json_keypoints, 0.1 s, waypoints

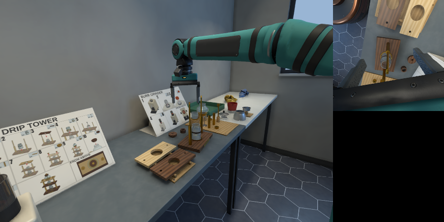R 581 -231 281, -1 0 -100, 93 37 0, 102. Camera 263 397 443, 54 -79 -29, -83 -55 -6
{"arm": {"points": [581.8, -231.4, 401.1, 524.2, -253.7, 281.4, 638.2, -209.0, 280.9]}}

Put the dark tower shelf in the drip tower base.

{"arm": {"points": [578.5, -164.6, 386.6, 516.7, -168.8, 266.9, 638.8, -159.8, 266.2]}}
